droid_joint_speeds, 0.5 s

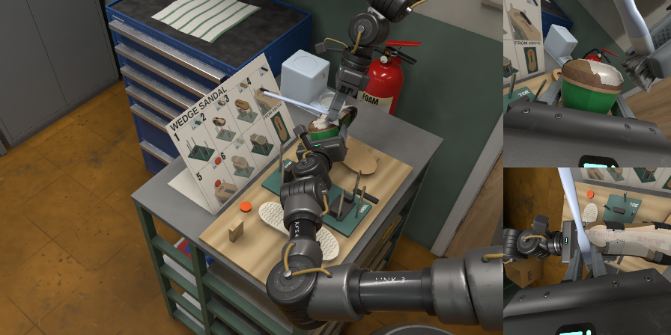R joints 110 30 -109 106 -50 13 -29, 542 -99 345, 10 41 -90, 37 -86 -35, 17. L joints 58 19 -82 91 -12 -1 -95, 553 -121 253, 24 -94 -23, -85 -32 42, 73. Torso joints 876. Base. Camera 251 726 1096, 36 -56 -74, -85 -53 0

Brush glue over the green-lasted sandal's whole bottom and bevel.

[-0.11, 0.13, -0.01, 0.09, 0.11, -0.19, -0.05, 1.00, -0.11, -0.02, 0.03, -0.08, 0.13, 0.14, -0.08, 0.41, 0.000, 0.000, 0.000, 0.000]
